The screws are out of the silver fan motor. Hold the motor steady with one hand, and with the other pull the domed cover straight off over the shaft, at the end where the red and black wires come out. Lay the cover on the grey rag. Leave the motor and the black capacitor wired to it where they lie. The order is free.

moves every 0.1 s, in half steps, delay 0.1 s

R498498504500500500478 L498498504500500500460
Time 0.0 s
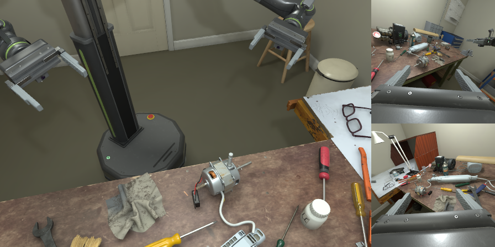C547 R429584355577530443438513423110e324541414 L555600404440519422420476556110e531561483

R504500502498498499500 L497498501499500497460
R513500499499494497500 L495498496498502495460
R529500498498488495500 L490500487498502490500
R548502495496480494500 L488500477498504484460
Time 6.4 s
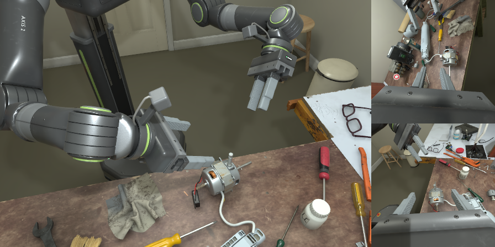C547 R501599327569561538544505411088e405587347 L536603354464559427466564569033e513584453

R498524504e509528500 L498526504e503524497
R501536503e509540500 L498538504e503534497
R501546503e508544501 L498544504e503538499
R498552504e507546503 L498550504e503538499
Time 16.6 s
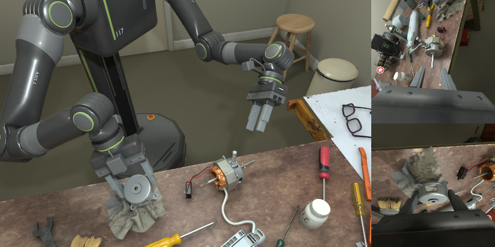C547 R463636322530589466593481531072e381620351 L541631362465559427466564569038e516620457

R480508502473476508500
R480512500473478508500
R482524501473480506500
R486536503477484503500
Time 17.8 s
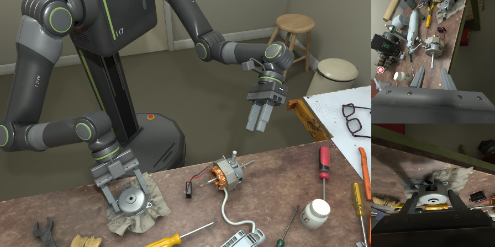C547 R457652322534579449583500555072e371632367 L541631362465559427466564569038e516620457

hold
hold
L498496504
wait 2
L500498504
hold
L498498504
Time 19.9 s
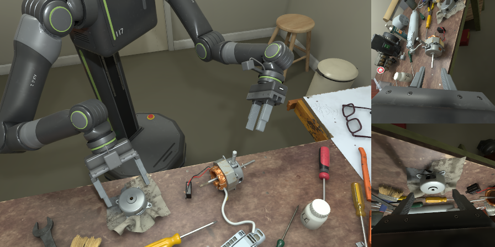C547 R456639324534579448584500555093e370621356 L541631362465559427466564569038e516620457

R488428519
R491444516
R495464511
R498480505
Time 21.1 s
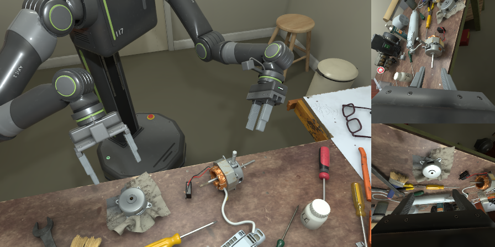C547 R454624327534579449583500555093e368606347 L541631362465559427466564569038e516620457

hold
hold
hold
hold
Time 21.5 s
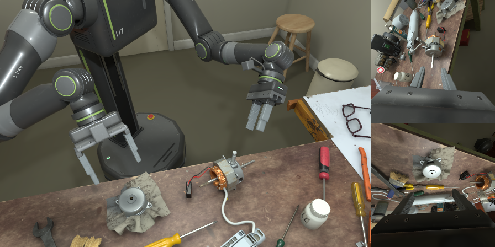C547 R454624327534579449583500555093e368606347 L541631362465559427466564569038e516620457

done
